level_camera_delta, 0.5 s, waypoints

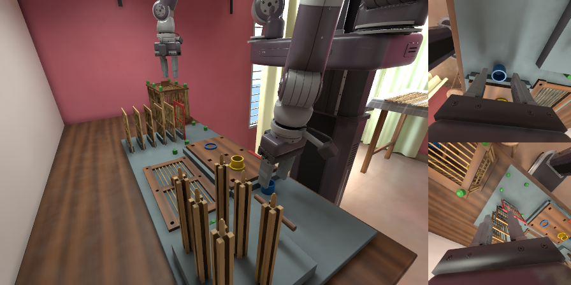R -186 90 870, 0 100 0, 97 0 -25, 34. L 138 290 402, -8 99 13, -86 0 -51, 52. Base. Camera 1137, -1 43 90, 100 3 0

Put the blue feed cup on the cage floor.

R500500500 L498530504500500500500 B500500500
